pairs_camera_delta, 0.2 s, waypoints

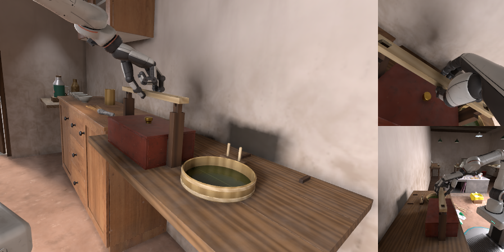R -178 -119 833, 9 93 35, 79 -28 54, 35, tips 24 70 171, 30 126 179, 5 127 178, -14 57 94, -30 55 85. Base. Camera 307, 8 -97 -22

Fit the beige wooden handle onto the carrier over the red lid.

position x=-2 y=+24 z=+5 rotation rx=+0.1 ry=+0.1 rz=+0.0 grip=-14 thumb thumb_x=+0 thumb_y=+11 thumb_z=-5 index index_x=+1 index_y=-6 index_z=+1 middle middle_x=+0 middle_y=-6 middle_z=+0 ring ring_x=+0 ring_y=+0 ring_z=-1 little little_x=+0 little_y=+0 little_z=+0 | base forward=+0 left=+0 turn_left=+0.0
